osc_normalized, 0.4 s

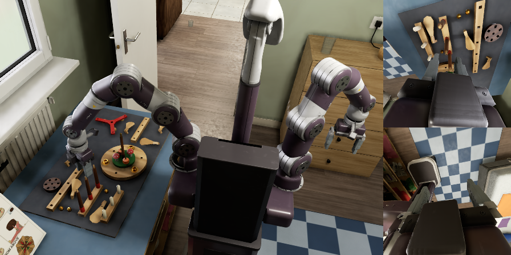R 237 -375 313, 0 0 -100, 0 -100 0, 94. L -38 591 203, 1 0 -100, 44 90 1, 39. Base. Camera -796 49 1166, 75 13 -65, 21 -98 5

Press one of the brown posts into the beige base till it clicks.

[0.000, 0.000, 0.000, 0.000, 0.000, 0.000, -1.00, -0.022, -0.002, -0.018, 0.006, 0.010, 0.000, 0.17, 0.000, 0.000, 0.000]
